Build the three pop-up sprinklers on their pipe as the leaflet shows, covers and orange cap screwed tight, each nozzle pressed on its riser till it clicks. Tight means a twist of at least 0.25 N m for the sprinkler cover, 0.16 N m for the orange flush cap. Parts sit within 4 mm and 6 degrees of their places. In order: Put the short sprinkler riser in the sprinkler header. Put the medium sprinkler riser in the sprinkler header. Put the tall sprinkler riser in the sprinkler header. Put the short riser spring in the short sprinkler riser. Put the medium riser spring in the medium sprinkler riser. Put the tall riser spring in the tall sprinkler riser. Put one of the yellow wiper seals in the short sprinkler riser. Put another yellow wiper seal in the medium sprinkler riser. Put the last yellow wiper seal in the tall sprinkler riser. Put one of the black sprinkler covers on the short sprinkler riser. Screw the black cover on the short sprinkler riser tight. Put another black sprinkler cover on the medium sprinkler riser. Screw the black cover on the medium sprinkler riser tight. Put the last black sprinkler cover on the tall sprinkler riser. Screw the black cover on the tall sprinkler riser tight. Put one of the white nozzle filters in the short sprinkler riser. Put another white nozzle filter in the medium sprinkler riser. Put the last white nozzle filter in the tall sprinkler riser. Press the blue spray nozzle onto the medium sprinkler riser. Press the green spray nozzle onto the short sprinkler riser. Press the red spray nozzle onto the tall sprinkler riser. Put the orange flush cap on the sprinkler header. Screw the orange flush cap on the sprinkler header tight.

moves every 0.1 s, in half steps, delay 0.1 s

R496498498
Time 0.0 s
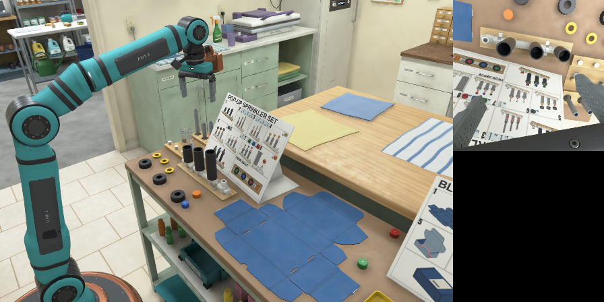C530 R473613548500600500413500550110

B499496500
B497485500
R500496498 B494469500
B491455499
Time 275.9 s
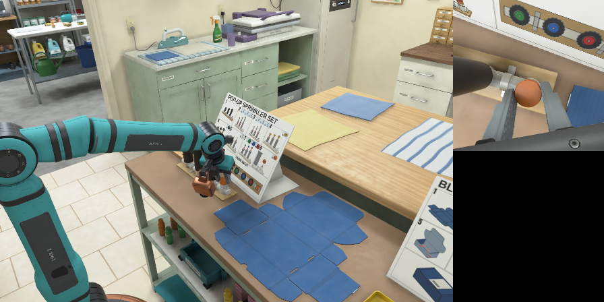C530 R492682519517593532589499454031

hold
hold
R498498498500500500500
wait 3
R498498498500500500510
hold
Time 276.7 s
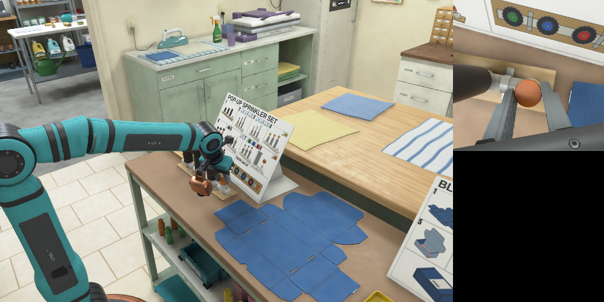C530 R492682519519593531587499450031

hold
R498496500502478502500
R498496500500448502500
R500498500500420500500
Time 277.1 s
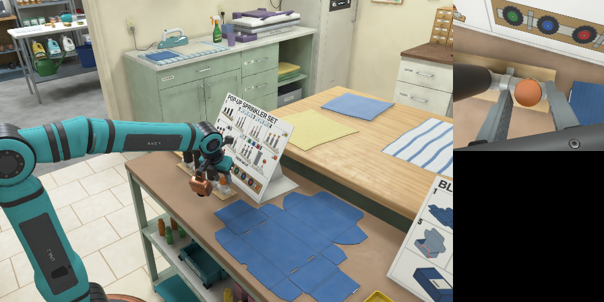C530 R492682519519593531587499450041

R500500500500404500500
R498500500500392500500
R498496500500382500500
R498498500500376500500
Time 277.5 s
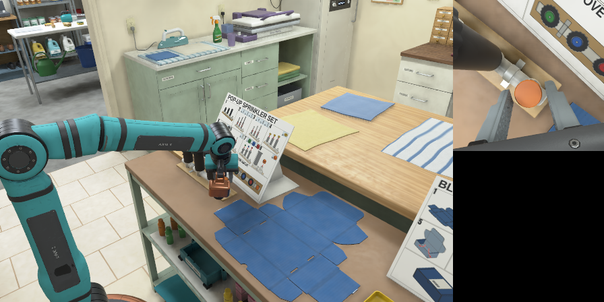C530 R492682519498593536600500505041

R498498498500372500500
R498498498500372500500
R498498498500398502500
R498498498500440502500
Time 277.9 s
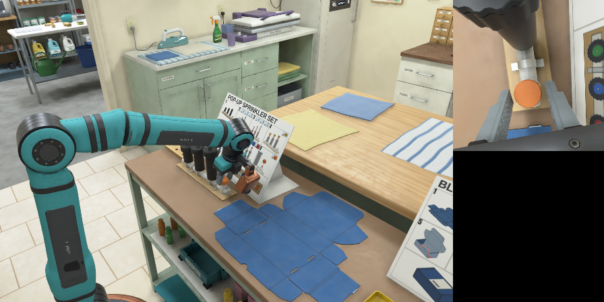C530 R492682519474593525568500574041

hold
R496496498
hold
R498498500500502500477
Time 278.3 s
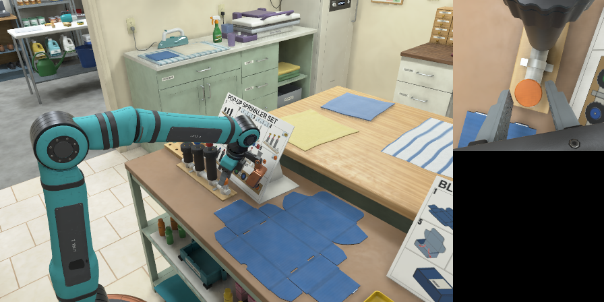C530 R492682519467593517546500589041

R498498500
hold
hold
hold
R498498500500528498500
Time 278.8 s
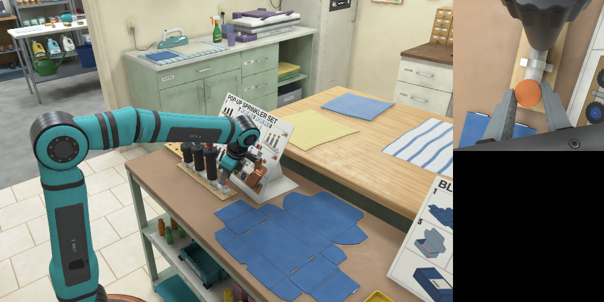C530 R492682519467593517547500588030

R498498500500572498500
R498498500500610498500
R498498500500626500500
R498498500500626500500
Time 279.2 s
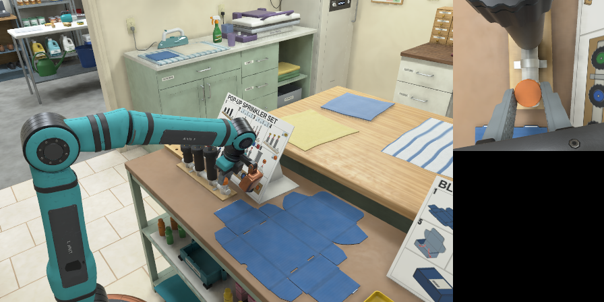C530 R492682519476593527574500567030

R498498500500622500500
R498498500500616502500
R498498500502610502500
R498498500502602502500
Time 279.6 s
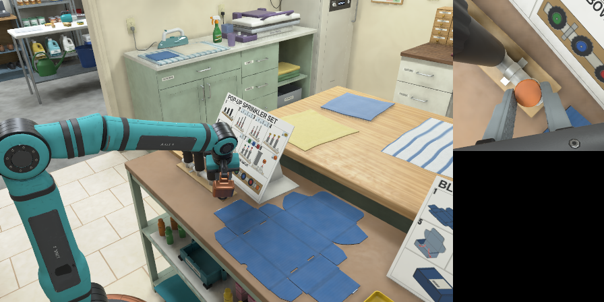C530 R492682519502593536600499497030

R498498500502572502500
R498498500502538502500
hold
hold
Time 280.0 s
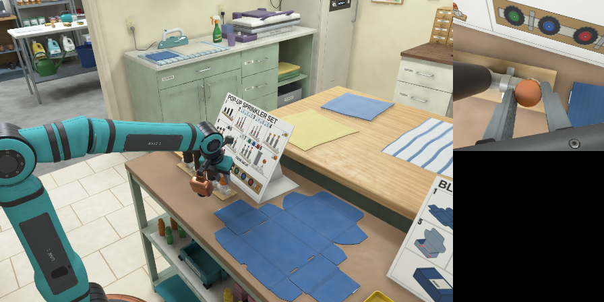C530 R492682519519593532587499450030

hold
R498498498500500500500
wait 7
R498498498500500500510
hold
hold
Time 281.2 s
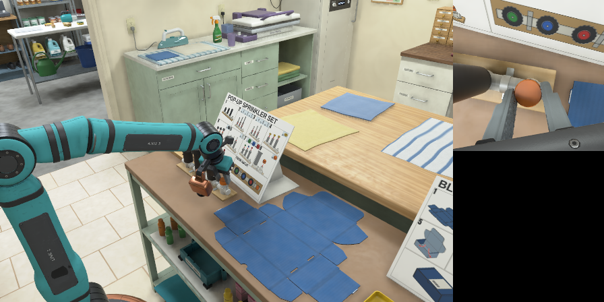C530 R492682519519593531586499450037

hold
R498496500500496500500
R498496500500472500500
R498498500500444500500
R500498500500420500500
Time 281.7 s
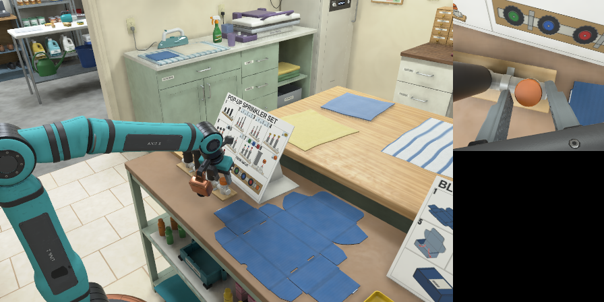C530 R492682519518593532588499453040

R500498500500404502500
R500498500500392502500
R500498500500382500500
R498498500500376500500
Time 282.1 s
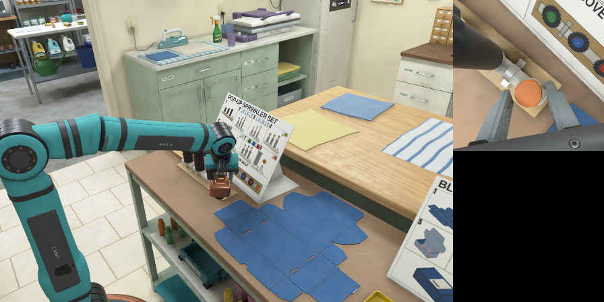C530 R492682519498593536600500507040

R498498498500372500500
R498498498500372500500
R498498498500402502500
R496498498500446502500
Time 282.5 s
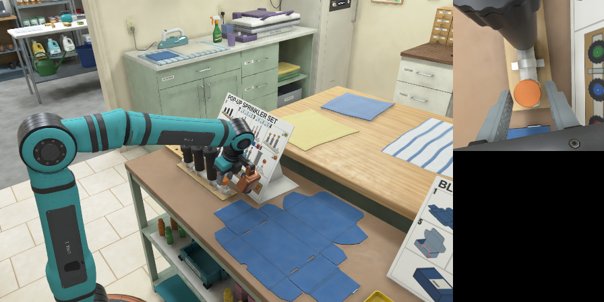C530 R492682519473593524566500575040

R496496498500482500500
hold
R498498500
hold
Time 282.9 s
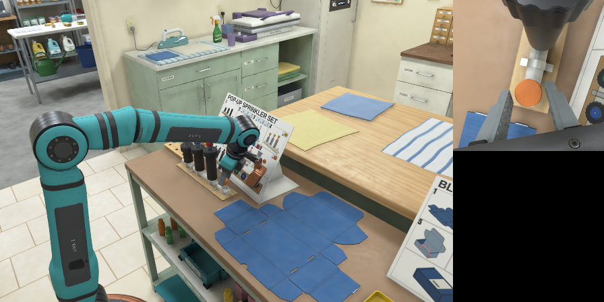C530 R492682519468593517546500589040

hold
R498498500500500500478
hold
hold
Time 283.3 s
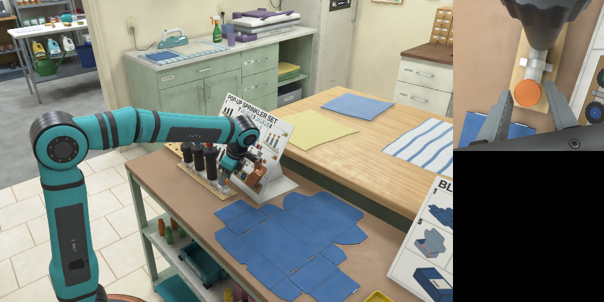C530 R492682519468593517547500589031

hold
R498498500500514500500
R498498500500554500500
R498498500500596500500
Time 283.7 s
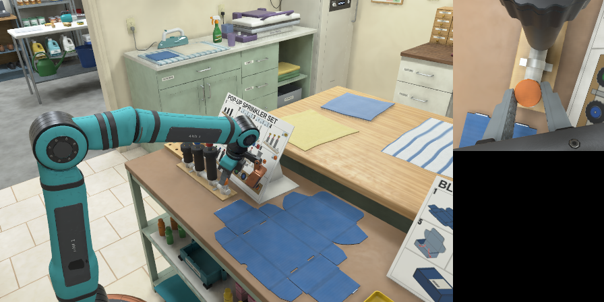C530 R492682519468593518550500587030

R498498500500622500500
R498498500500628500500
R498498500500624500500
R498498500500620500500
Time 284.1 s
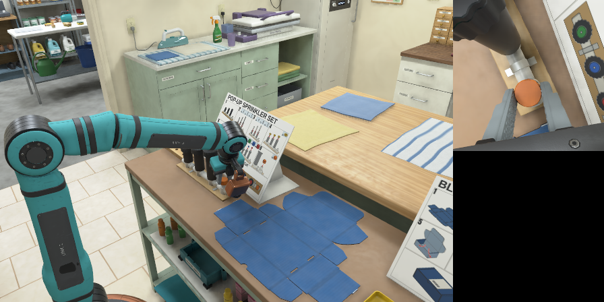C530 R492682519489593535595500531030

R498498500500612502500
R498498500502606502500
R498498500502584500500
R498498500502550500500
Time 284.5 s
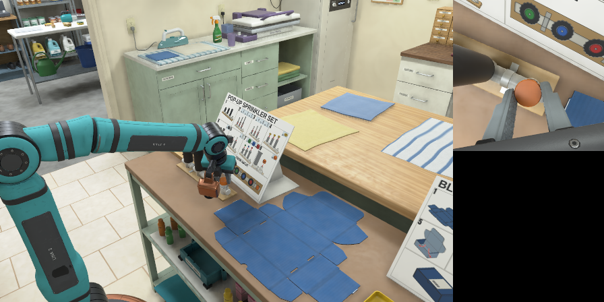C530 R492682519514593534593499463030

hold
hold
hold
R498498498500500500500
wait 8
R498498498500500500510
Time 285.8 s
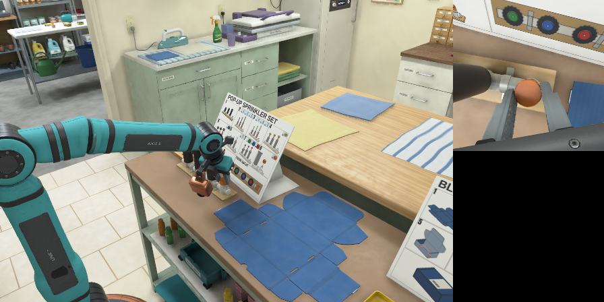C530 R492682519519593532587499450030

hold
hold
hold
R498496500500482500500
R498496500500452500500
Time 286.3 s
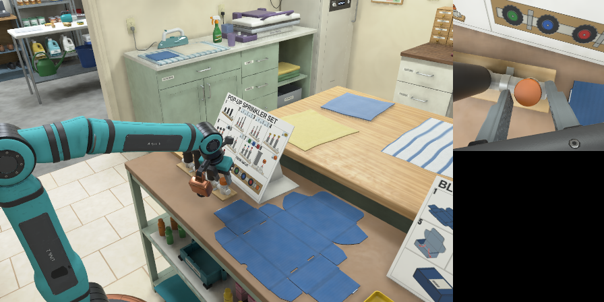C530 R492682519519593531587499450040

R500498500500424500500
R500498500500406502500
R500500500500394502500
R500498500500384500500
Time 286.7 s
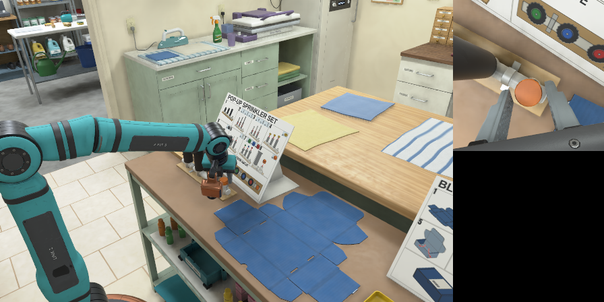C530 R492682519505593536599500486040

R498498500500376500500
R498498500500372500500
R498498498500370500500
R498498498500394502500
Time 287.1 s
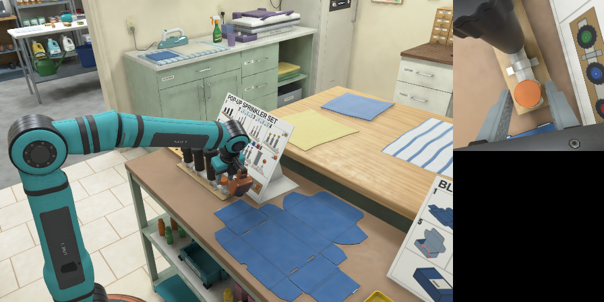C530 R492682519480593530582500557040

R498496498500436502500
hold
hold
hold
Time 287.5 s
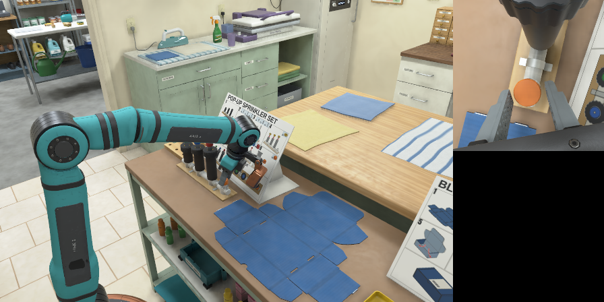C530 R492682519467593517547500589040

hold
R498498500500500500478
hold
hold
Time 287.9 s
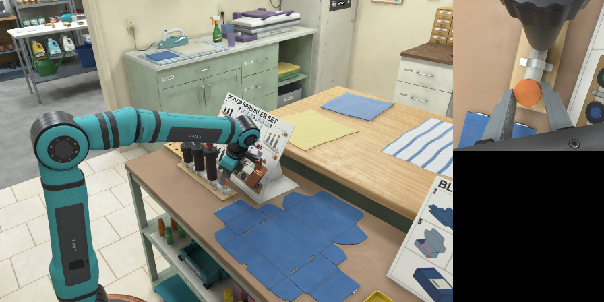C530 R492682519467593517547500588031

hold
R498498500502524498500
R496498500500566498500
R498498500500606498500
R498498500500626500500
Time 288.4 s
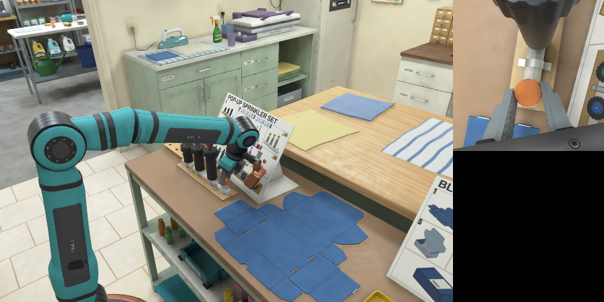C530 R492682519470593521559500581030

R498498500500628500500
R498498500500624502500
R498498500500618502500
R498498500502610502500
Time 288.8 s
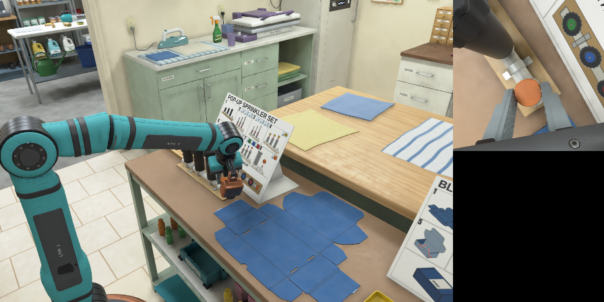C530 R492682519495593536599499517030

R498498500502602500500
R498498500502576500500
R498498502502542502500
hold
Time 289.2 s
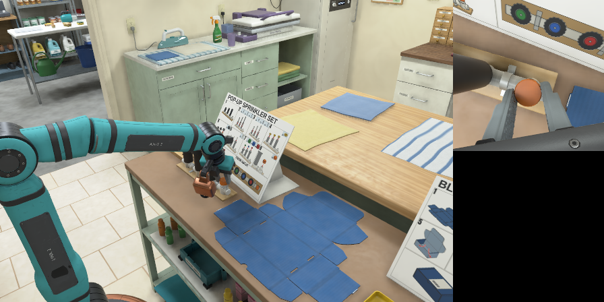C530 R492682519517593532589499455030

hold
hold
R498498498500500500500
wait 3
R498498498500500500510
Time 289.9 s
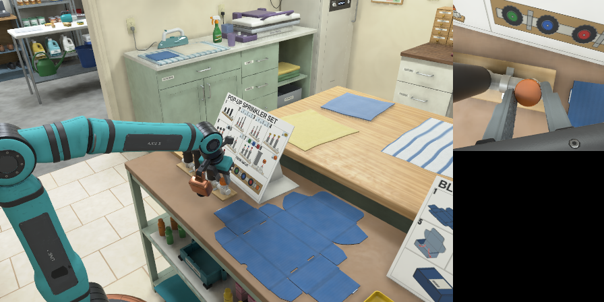C530 R492682519519593531586499450030

hold
hold
hold
R498496500500494500500
R498496500502470500500
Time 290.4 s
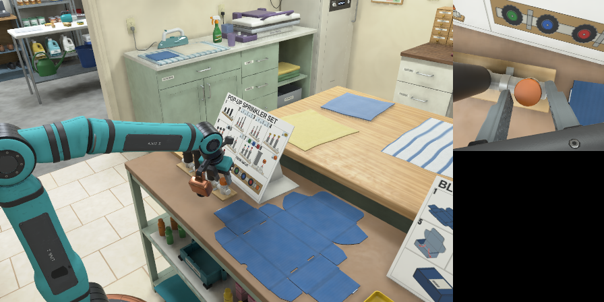C530 R492682519519593531586499450040

R498498502502442500500
R500500500500418500500
R500500500500402500500
R500500500500392500500
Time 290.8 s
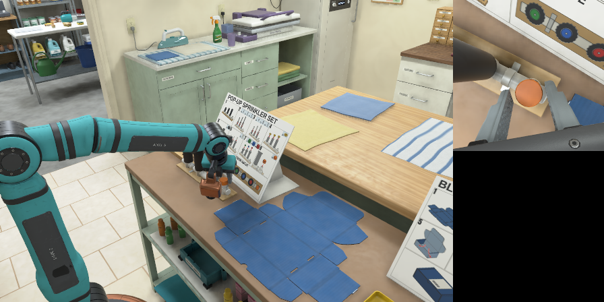C530 R492682519507593536599499483040

R498496500500382500500
R498498500500376500500
R498498498500370500500
R498498498500372502500
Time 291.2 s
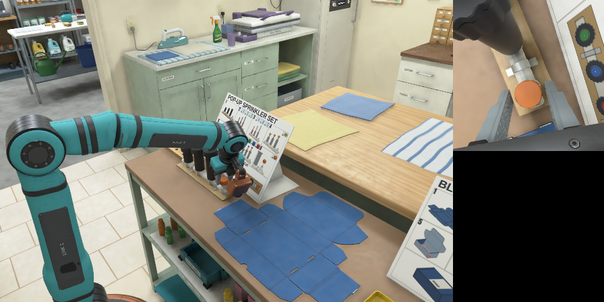C530 R492682519481593531585499553040

R498498498500406502500
R498498498500450500500
hold
R496496498500498500500
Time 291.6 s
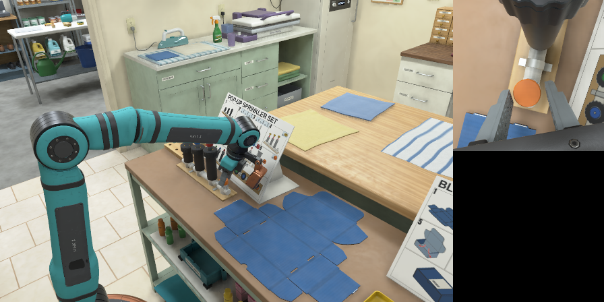C530 R492682519468593517547500588040

hold
hold
R498498500500500500478
hold
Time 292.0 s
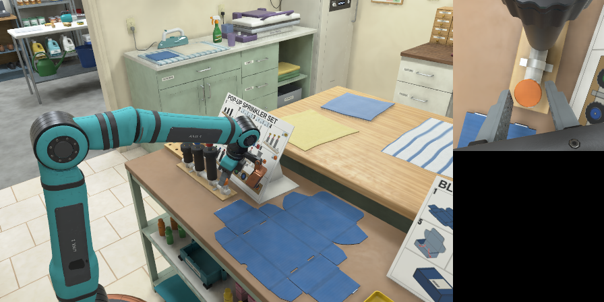C530 R492682519467593517546500589040

hold
hold
R498498500500504500500
R498498500500536500500
R498498500500580498500
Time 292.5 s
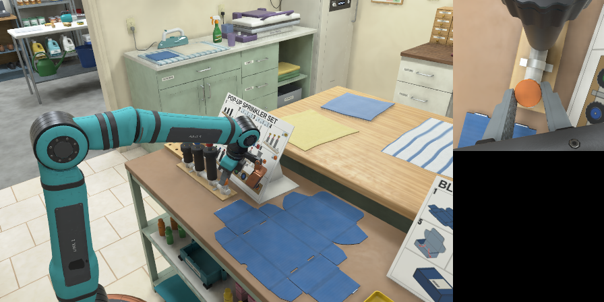C530 R492682519468593518548500588030

R498498500500616498500
R498498500500628500500
R498498500500626502500
R498498500500622502500
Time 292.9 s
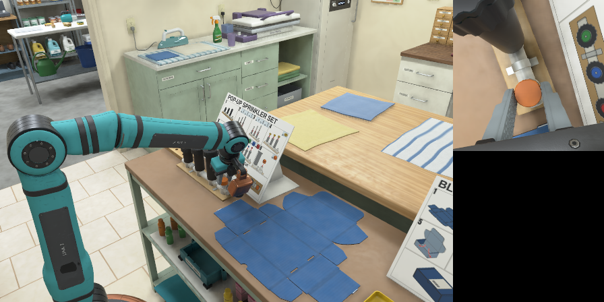C530 R492682519487593534592499538030

R498498500500614502500
R498498500500608502500
R498498500502596502500
R498498500502566502500
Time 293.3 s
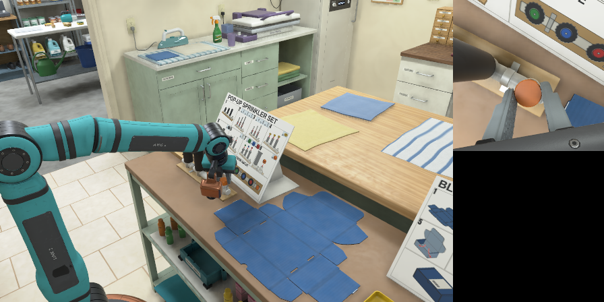C530 R492682519512593534595499469030

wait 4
R498498498500500500500
hold
hold
hold
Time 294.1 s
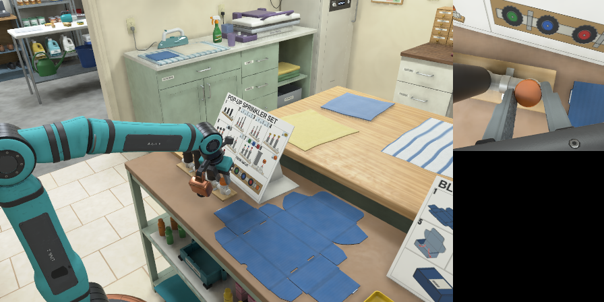C530 R492682519519593532586499450030

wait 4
R498498498500500500510
hold
hold
hold
R498496500500492500500
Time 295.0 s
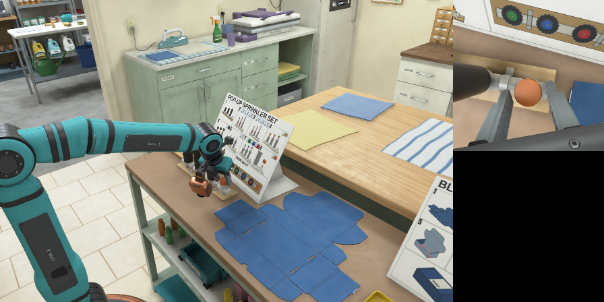C530 R492682519519593532586499450040

R498496500500466502500
R498498500500438502500
R500498500500418502500
R500500500500402500500
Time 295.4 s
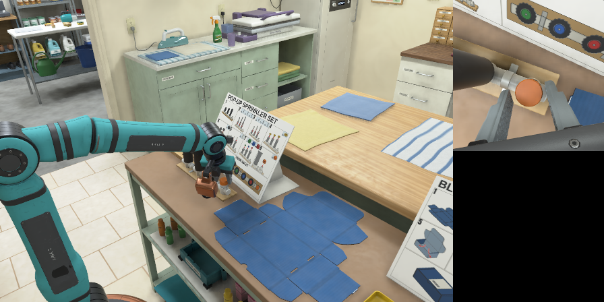C530 R492682519511593535596500471040

R500498500500390500500
R498498500500380500500
R498498500500374500500
R498498498500372500500
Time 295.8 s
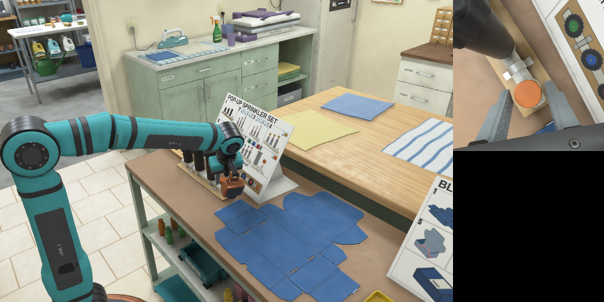C530 R492682519490593535596500529040

R498498498500376500500
R498498498500410502500
hold
hold
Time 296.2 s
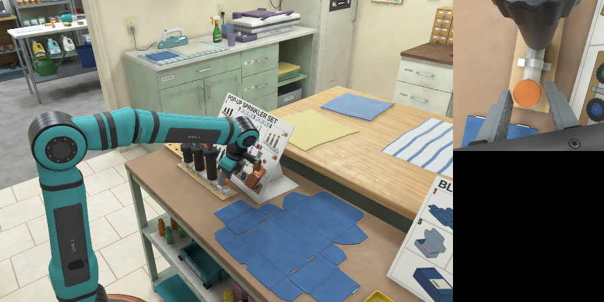C530 R492682519468593518549500587040

hold
R498498500502500500500
hold
hold
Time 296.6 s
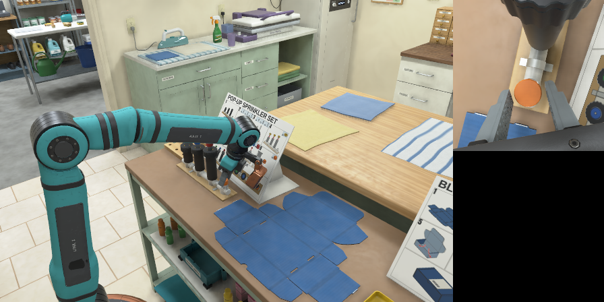C530 R492682519467593517547500588040

R496498500500500500477
hold
hold
hold
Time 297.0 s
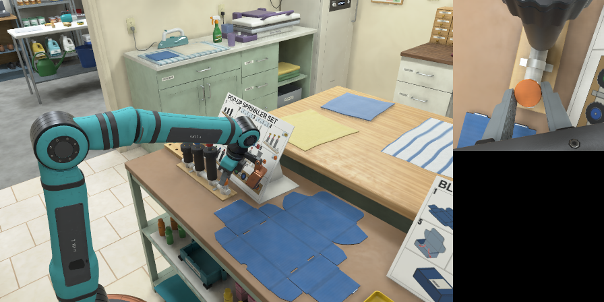C530 R492682519467593517546500589031

R498498500500506498500
R498498500500540498500
R498498500500584500500
R498498500500618500500
R498498500500628500500
